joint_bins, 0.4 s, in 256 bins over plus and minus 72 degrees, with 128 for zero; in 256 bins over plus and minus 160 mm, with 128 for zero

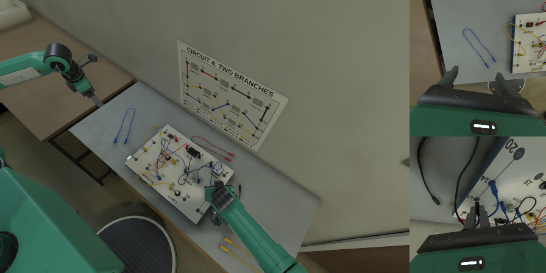R joints 102 54 -127 123 -121 38 -138, 531 -192 70, 37 34 -86, -67 74 0, 10. L joints 78 83 -63 122 -88 94 -156, 467 424 255, 17 -5 -98, -25 -97 0, 90. Torso joints 598. Base. Camera 262 -276 898, 45 28 -84, 61 -79 6

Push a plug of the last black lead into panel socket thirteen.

128 128 128 128 127 128 128 1 128 128 128 128 128 128 128 210 128 128 128 128
